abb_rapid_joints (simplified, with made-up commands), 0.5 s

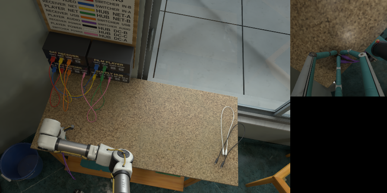R joints 49 -1 -83 90 45 -95 -98, 443 186 13, 5 0 -100, -100 -7 -5, 12, tips 0 -13 199, 11 6 200, -11 6 199. Torso joints 449. Base. Camera 99 -202 1419, 45 -3 -89, 11 -99 8
MoveAbsJ [49.1,-1.0,-83.5,90.1,45.4,-95.3,-98.1], v10, fine, tool0;
g_MoveTo 12.3;
Set_thumb [0.0,-12.6,199.3];
Set_index [10.8,6.1,199.6];
Set_middle [-10.9,6.2,199.4];
Set_torso [448.5];
Set_base [0.0,0.0,0.0];

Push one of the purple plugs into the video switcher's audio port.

MoveAbsJ [49.0,-1.0,-83.6,89.9,45.3,-95.1,-98.2], v10, fine, tool0;
g_MoveTo 0.0;
Set_thumb [0.0,-12.9,199.1];
Set_index [-1.3,0.0,199.4];
Set_middle [0.0,0.1,199.3];
Set_base [0.0,-0.1,0.0];
